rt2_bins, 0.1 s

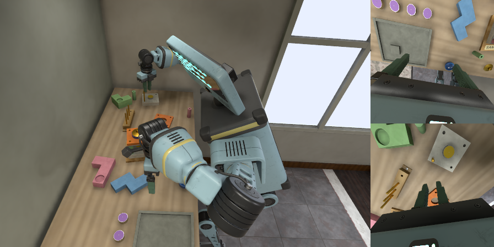R 523 -407 971, 1 -1 -100, -64 -77 0, 21. L 365 296 1057, 0 0 -100, 0 -100 0, 110. Base. Camera 275 786 1717, 0 -77 -64, -100 -5 7

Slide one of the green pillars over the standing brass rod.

0 118 144 129 128 128 128 165 128 128 128 128 128 128 0 128 128 128
